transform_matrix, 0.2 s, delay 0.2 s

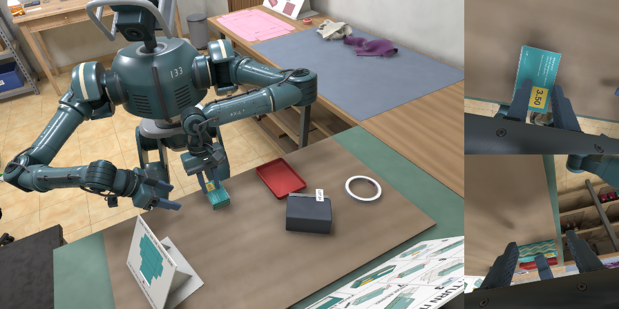R 410 -18 52, -15 65 -74, -98 -22 0, 66. L 403 94 52, 19 4 -98, 22 -98 0, 28. Base. Camera 1005 97 693, -74 9 -66, 20 98 -9
right matrix: 0.165 -0.975 -0.148 0.410 -0.726 -0.222 0.650 -0.018 -0.667 0.000 -0.745 0.052; gripper: 0.066
left matrix: 0.956 0.221 0.194 0.403 0.217 -0.975 0.042 0.094 0.198 0.002 -0.980 0.052; gripper: 0.028
base: 0.000 0.000 0.000

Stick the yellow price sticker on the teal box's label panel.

right matrix: 0.165 -0.975 -0.148 0.410 -0.726 -0.222 0.650 -0.018 -0.667 0.001 -0.745 0.052
left matrix: 0.975 0.220 0.010 0.403 0.220 -0.975 0.003 0.094 0.010 0.000 -1.000 0.062
